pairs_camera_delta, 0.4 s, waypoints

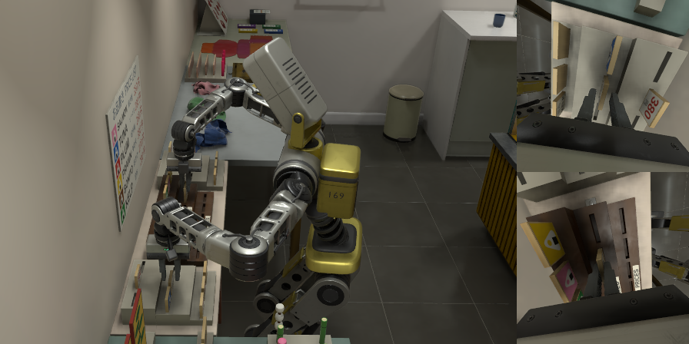R -243 51 1934, -3 87 50, 100 2 3, 7. L -238 280 1568, -2 87 50, -100 -1 -2, 26. Base. Camera 1115, 3 -87 -50

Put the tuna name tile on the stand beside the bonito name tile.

R: position x=+0 y=+12 z=+7 rotation rx=-0.1 ry=+0.0 rz=+0.0 grip=-7 | L: position x=+0 y=+12 z=+7 | base forward=+0 left=+0 turn_left=+0.0
